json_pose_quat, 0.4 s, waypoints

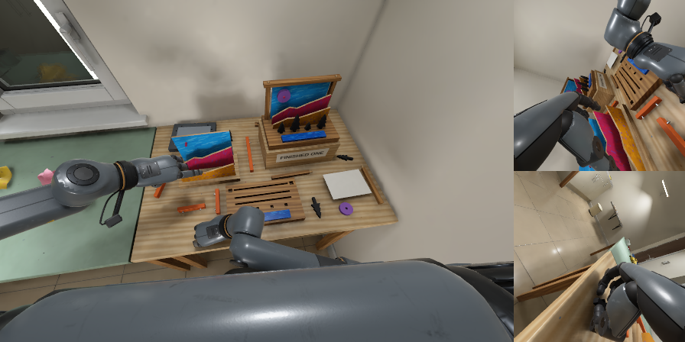R 292 138 3, 38 20 -90, -27 96 10, 7, tips 17 30 108, 25 62 109, 6 44 75, -13 40 67. L 419 199 175, 50 -3 -86, -21 97 -15, 71, tips 17 13 122, 29 -105 124, 6 -44 75, -13 -40 67. Base. Head -4 57. Camera 119 -5 641, 54 -4 -84, -8 -100 0
{"right": {"position": [0.292, 0.138, 0.003], "rotation": [0.204, -0.124, 0.968, 0.076], "gripper": 0.007, "thumb": [0.017, 0.030, 0.108], "index": [0.025, 0.062, 0.109], "middle": [0.006, 0.044, 0.075], "ring": [-0.013, 0.040, 0.067]}, "left": {"position": [0.419, 0.199, 0.175], "rotation": [0.256, -0.122, 0.958, -0.048], "gripper": 0.071, "thumb": [0.017, 0.013, 0.122], "index": [0.029, -0.105, 0.124], "middle": [0.006, -0.044, 0.075], "ring": [-0.013, -0.040, 0.067]}, "base": [0.000, 0.000, 0.000], "head": [-0.076, 1.003]}

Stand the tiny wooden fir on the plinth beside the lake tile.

{"right": {"rotation": [0.205, -0.124, 0.968, 0.076], "gripper": 0.002, "thumb": [0.017, 0.035, 0.108], "index": [0.025, 0.058, 0.109]}, "left": {"index": [0.029, -0.105, 0.123], "ring": [-0.013, -0.041, 0.067]}}
